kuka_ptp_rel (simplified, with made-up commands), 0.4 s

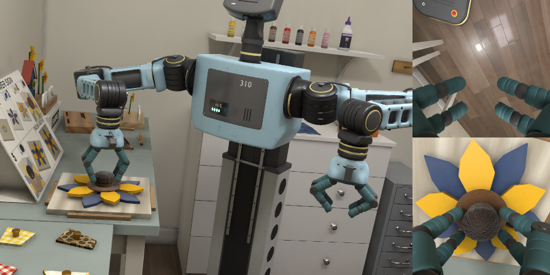R joints 66 56 -70 119 -101 97 -83, 410 -198 913, 0 0 -100, 81 -59 0, 48, tips 18 -32 131, 19 32 131, -19 32 131, -19 -32 131. L joints 66 109 -64 134 -82 87 131, 301 394 971, 0 0 -100, -26 97 0, 34, tips 18 25 109, 19 -25 110, -19 -25 110, -19 25 109. Torso joints 677. Base. Camera 1260 605 1355, -83 -49 -26, -53 84 12

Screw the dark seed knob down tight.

R: PTP_REL {A1 1.37, A2 0.26, A3 -1.54, A4 0.10, A5 0.47, A6 -0.87, A7 -48.00}
R: GRIP(47.7)
